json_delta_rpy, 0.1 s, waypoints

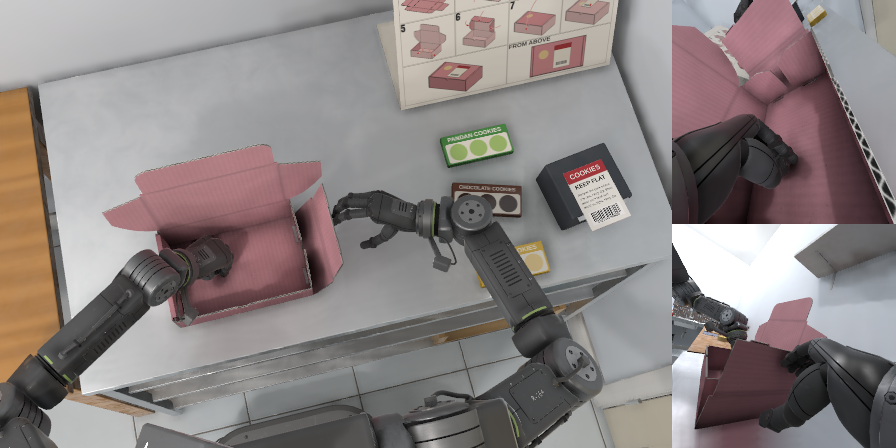R 446 -202 111, -1 75 -66, 57 55 62, 62, tips 12 2 104, 18 76 105, 3 76 105, -10 77 102, -23 78 91. L 457 34 14, 0 -1 -100, -46 89 -1, 0, tips 12 -41 98, 20 -38 104, 3 -39 104, -10 -42 102, -23 -43 92. Base. Camera 83 -88 1402, 28 -7 -96, -23 -97 0

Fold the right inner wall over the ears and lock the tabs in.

{"right": {"position": {"x": 9.1, "y": 45.9, "z": 2.4}, "rotation": {"roll": 0.1, "pitch": -7.5, "yaw": 6.4}, "grip": 0.75, "thumb": {"thumb_x": 0.0, "thumb_y": -0.1, "thumb_z": 0.0}, "index": {"index_x": -1.0, "index_y": 1.0, "index_z": 0.0}, "middle": {"middle_x": 0.5, "middle_y": -0.7, "middle_z": 0.1}, "ring": {"ring_x": 0.1, "ring_y": -0.3, "ring_z": -0.4}, "little": {"little_x": 0.1, "little_y": 0.2, "little_z": 0.2}}, "left": {"position": {"x": -2.4, "y": 0.7, "z": -6.4}, "rotation": {"roll": 0.4, "pitch": 0.3, "yaw": -1.0}, "thumb": {"thumb_x": -5.0, "thumb_y": 4.8, "thumb_z": 1.3}, "index": {"index_x": 2.8, "index_y": -6.3, "index_z": 2.1}, "middle": {"middle_x": -0.6, "middle_y": -2.6, "middle_z": 1.9}, "little": {"little_x": 0.1, "little_y": 0.0, "little_z": 0.0}}, "base": {"forward": 0.1, "left": 0.6, "turn_left": 0.0}}
